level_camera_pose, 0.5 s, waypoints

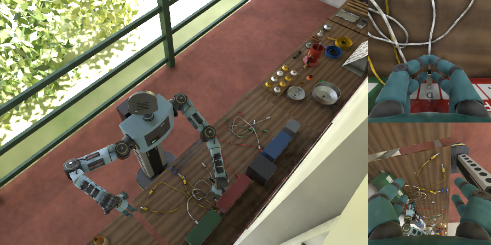R -377 1457 380, 22 96 16, -58 0 81, 89, tips 19 -53 131, 19 52 131, -19 52 131, -19 -52 131. L 142 1743 536, -6 100 6, 70 0 72, 0, tips 19 3 132, 19 -7 132, -19 -10 131, -19 10 131. Base. Camera 2594, -4 85 53, 100 5 0
R406864345522596516442500581089t500500500i500500500m500500500r500500500 L535936384494600506570500572000t500500500i500500500m500500500r500500500 B500500500

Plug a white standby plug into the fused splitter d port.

L536936383494600506570500572000t500480487i500530480m500526485r500474485
